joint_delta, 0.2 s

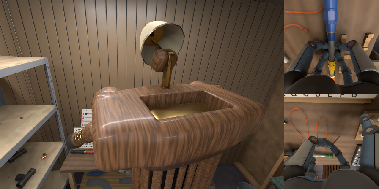R joints 29 80 -125 87 80 -54 -148, 668 -146 118, 0 0 -100, -85 -52 0, 0, tips 0 -8 165, 115 0 177, 0 7 165, -116 0 177. L joints 44 52 -112 89 50 -72 84, 586 140 24, 0 0 -100, -90 -43 0, 29, tips 0 24 179, 24 -1 178, 1 -24 178, -25 0 178. Torso joints 621. Base. Camera -453 298 1127, 86 -33 -39, -33 -94 5

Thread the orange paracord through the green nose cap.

R500503504502503495514500t500506495i500500500m500491494r500500500 L500500500501500499501485t501490495i488508495m493511494r513494493 B500500500
